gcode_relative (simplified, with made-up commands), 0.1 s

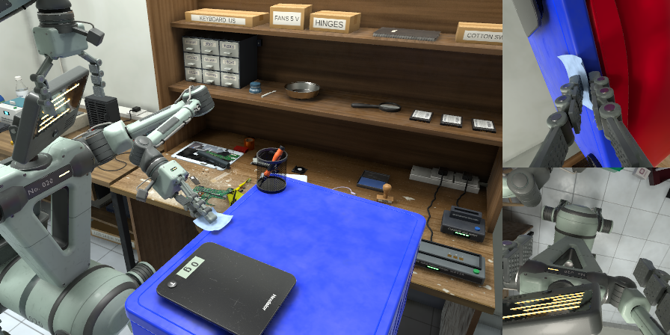R 332 -24 559, 0 0 -100, 0 -100 0, 116. L 580 72 285, 87 -13 -48, -48 7 -88, 10. Camera 1027 -558 838, -41 78 -48, 89 46 0

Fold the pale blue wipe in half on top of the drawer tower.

T2 G91 G1 X0.3 Y0.1 Z2.3 A0.0 B0.0 C0.0 S4.9
